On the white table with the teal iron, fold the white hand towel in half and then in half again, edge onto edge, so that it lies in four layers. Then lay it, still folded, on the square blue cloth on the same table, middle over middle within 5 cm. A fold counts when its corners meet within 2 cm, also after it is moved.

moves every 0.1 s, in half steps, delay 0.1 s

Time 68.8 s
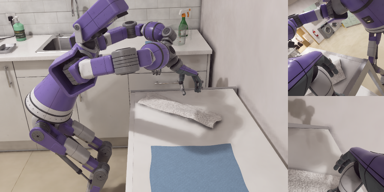C526 R555651561515596475589498545051t515514624i521580625m504580625r487581622e480591504 L513651627494599488549513586051t515486624i521420625m504419625r488419622e477608700

R591518438493456499500e512534497 L477516423505520496500
R589520437493458499500 L475520424506520498500
R583518444493462499500 L477520429504520498500
R565516453495470498500 L481516445504516498500
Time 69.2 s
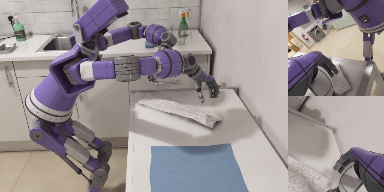C526 R573654549522594476572501569051t515514624i521580625m504580625r487581622e484598505 L508654612494600493562509578051t515486624i521420625m504419625r488419622e485608690

R541512470497478499500 L489510463502510499500
R520504485 L492504482
L498502494
hold
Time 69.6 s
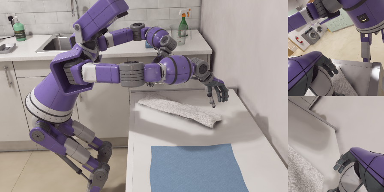C526 R579656545524594477565502576051t515514624i521580625m504580625r487581622e486603507 L507656607494600494565508575051t515486624i521420625m504419625r488419622e488608686

hold
R500518506t500501500r500498500 L501518502498494501500t500498500i500502500m500502500r500502500
R501536513t500506500i500497500m500499500 L499536503496490502500t500495500
R500548515498500501500t500501500i500499500m500498500 L499544503495488504500t500499500
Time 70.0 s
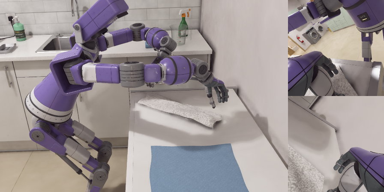C526 R579659546524594477566502576050t515515624i521580625m504580625r487580622e486604507 L507659607494600493562509578049t515485624i521421625m504421625r488421622e487610688

R499544513i500499500e508510508 L499540503495490504500
R499536507m500499500 L498534501496494502500
R499530503 L500530500
R500526500 L500526500
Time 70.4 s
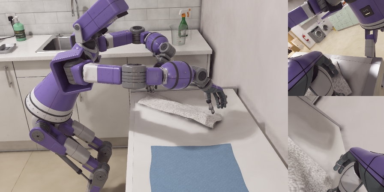C526 R579667548524594476566502575048t515515624i521579625m504579625r487579622e488607508 L506667607493599490558512580048t515485624i521422625m504421625r488421622e486614689

R500524500 L500526500
R500524500 L500524500
R500522500 L500522500
R500514500 L500514500
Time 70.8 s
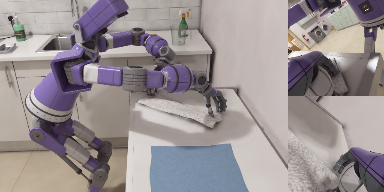C526 R579671548524594476566502576049t515515624i521579625m504579625r487579622e488609508 L506671607493599490558513580048t515485624i521422625m504421625r488421622e486617689

hold
Rt501501500
Lm500501500
Lr500499500
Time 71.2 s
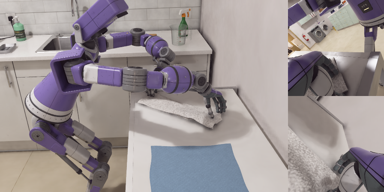C526 R579672548524594476566502575049t514514624i521578625m504579625r487579622e488609508 L506671607493599490558513580048t515485624i521422625m504421625r487421622e486617689

R501506497502500499500t502501500
R501504497503500497500t502502500i500499500m500499500r500499500 L501504502t500499500i500501500r500501500
Rt501505500i500495500m500495500r500495500 Lt500495500i500505500m500505500r500505500
hold
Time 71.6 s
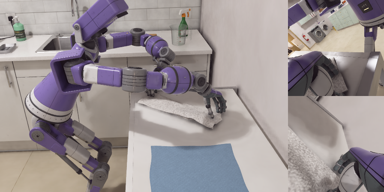C526 R579671548526594477566501575047t514515624i521577625m504577625r487578622e488609508 L506671607493599490558513580046t515484624i521423625m504422625r487422622e486617689

Ri500495500m500495500r500495500 L503504501501500502500i500505500r500505500
Rt501505500i500495500m500495500r500495500 L503504501t500496500i500505500m500505500r500505500
Ri500495500m500495500r500495500 Lr500505500
Rt501505500i500495500m500495500r500495500 L501504502498500501500t500496500i500505500m500504500r500505500
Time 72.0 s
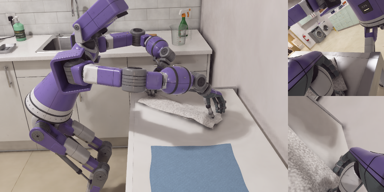C526 R579671547526594477566501575038t514517624i521571626m504571625r487571622e488609508 L506671607492599489558513580036t515479624i521429625m504426625r487428622e486617689

Rt501505500i500494500m500495500r500495500 Lt500496500i500505500m500504500r500505500
Rt501506500i500495500m500495500r500495500 L501506502499500503500t500496500i500505500m500504500r500505500
Ri500494500m500495500r500495500 Lt500496500i500505500m500504501r500506500
Rt502506500i500494500m500495500r500495500 L501506502499500503500t500496500i500506500m500504501r500506500
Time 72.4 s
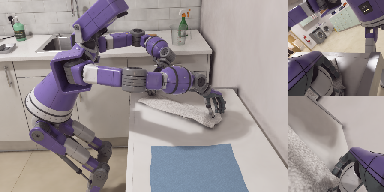C526 R579671547526594477566501575030t513520625i521565626m504565625r487565622e488609508 L506671607491599487558515580028t515475624i521433626m504430625r487434622e486618689

Rt502507500i500494500m500495500r500495500 Lt500496500i500506500m500504501r500506500
Rt502508500i500493500m500495500r500495500 Lt500496500i500506500m500505500r500506500
Rt502503499i500492499m500495500r500495500 L503506503500500500500t500496500i500507500m500506500r500506499
Ri500491499m500495500r500495500 L503508503499500503500t500496500i500506500r500507499
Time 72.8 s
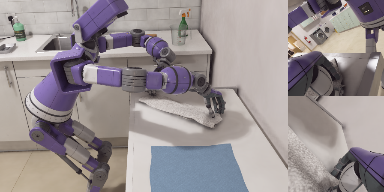C526 R579672547526594477566501575021t514523625i521559626m504559625r487559622e488609508 L506671607490599486558517580019t515471624i521440626m504433625r487440622e486618690

Ri500491499m500495500r500495500 Lt500495500i500507500m500505500r500507499
Rt501500500m500494500r500494500 Lt500495500i500507499m501500500
Ri500492499m500494500r500494500 L501508502500500500500t500495500i500508499r500506500
Ri500493498m500494499r500494500 Lt500495500i500507499r501506499
